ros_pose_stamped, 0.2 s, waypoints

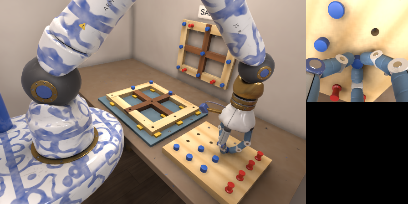R 426 -260 889, -1 0 -100, 100 0 -1, 12, tips 0 -13 146, 12 7 146, -13 8 146. Base. Camera -27 -411 1276, 59 63 -51, 75 -65 6
pose: {position: {x: 0.4258, y: -0.2600, z: 0.8891}, orientation: {x: -0.709, y: -0.706, z: 0.001, w: 0.003}}
gripper: {position: 0.0119}
thumb: {thumb_x: 0.0000, thumb_y: -0.0130, thumb_z: 0.1462}
index: {index_x: 0.0120, index_y: 0.0066, index_z: 0.1461}
middle: {middle_x: -0.0129, middle_y: 0.0079, middle_z: 0.1463}
base: {forward: 0.0000, left: 0.0000, turn_left: 0.000}

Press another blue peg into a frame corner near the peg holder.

pose: {position: {x: 0.4258, y: -0.2601, z: 0.9058}, orientation: {x: -0.704, y: -0.710, z: 0.002, w: 0.004}}
gripper: {position: 0.0000}
thumb: {thumb_x: 0.0000, thumb_y: -0.0008, thumb_z: 0.1400}
index: {index_x: -0.0017, index_y: -0.0012, index_z: 0.1378}
middle: {middle_x: 0.0027, middle_y: -0.0012, middle_z: 0.1370}
base: {forward: 0.0000, left: -0.0007, turn_left: 0.000}
